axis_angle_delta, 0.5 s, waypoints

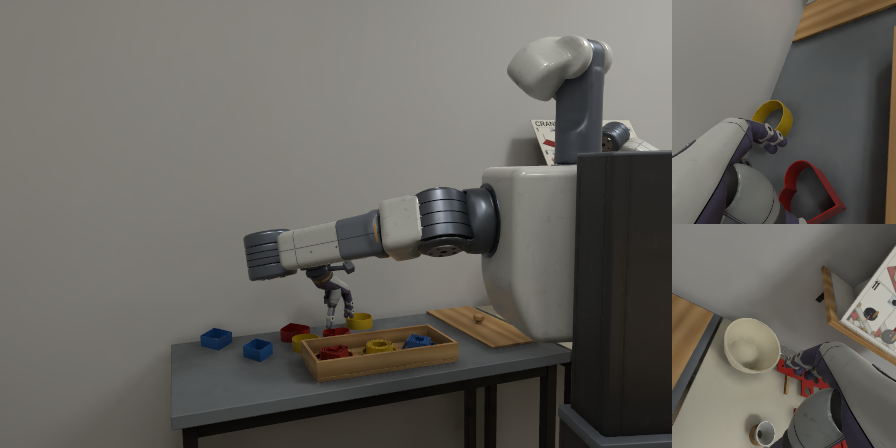R 556 -285 1141, 0 0 -100, 100 0 0, 96, tips 15 -12 123, 21 106 124, 4 106 125, -13 107 122, -28 104 102. L 604 369 866, 0 0 -100, -82 57 0, 91, tips 15 6 125, 24 -100 125, 6 -100 126, -10 -40 66, -22 -39 60. Base. Camera -766 446 1281, 99 -5 -11, -6 -100 -3

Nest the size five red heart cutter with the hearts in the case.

right position: 0.0 0.0 0.0
left position: 0.0 -0.1 -1.3; rotation: 0.62 -0.73 -0.28 0.3; gripper: 8.4; thumb: 0.0 -0.3 0.0; index: 0.0 0.5 0.0; middle: 0.0 0.4 0.0; ring: 0.0 0.0 -0.1; little: 0.0 0.0 -0.1
base: 0.0 0.0 0.0
